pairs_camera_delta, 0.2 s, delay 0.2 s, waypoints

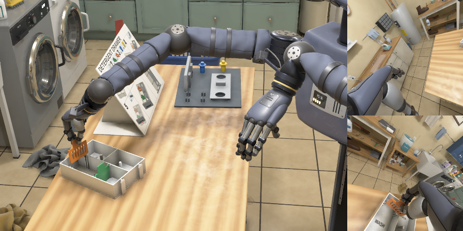R -302 76 1655, 2 86 52, -85 -26 45, 0, tips 16 39 124, 24 54 125, 7 51 126, -10 43 56, -22 42 51. L 202 65 1262, 4 86 51, 79 -34 50, 96, tips 15 12 123, 21 -106 124, 4 -106 125, -13 -107 122, -28 -104 102. Base. Camera 1909, -4 -86 -51

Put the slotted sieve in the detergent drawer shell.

R: position x=-2 y=+2 z=+0 rotation rx=+0.8 ry=-4.5 rz=-0.7 thumb thumb_x=-1 thumb_y=+11 thumb_z=-4 index index_x=-1 index_y=-5 index_z=-2 middle middle_x=-1 middle_y=-6 middle_z=-3 ring ring_x=+0 ring_y=+0 ring_z=+0 little little_x=+1 little_y=-1 little_z=+1 | L: position x=+0 y=-1 z=+0 | base forward=+0 left=+0 turn_left=+0.1
